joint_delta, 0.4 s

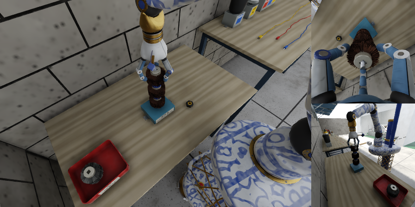R joints -25 25 6 87 -3 68 0, 488 235 270, 0 0 -100, 86 51 0, 74, tips 0 -44 146, 38 22 147, -40 23 147. Torso joints 504. Base. Camera 114 390 669, 52 -20 -83, -42 -90 -5

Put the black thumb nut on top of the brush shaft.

R500500500500500500500515t500492500i507504500m494503500 B500500500
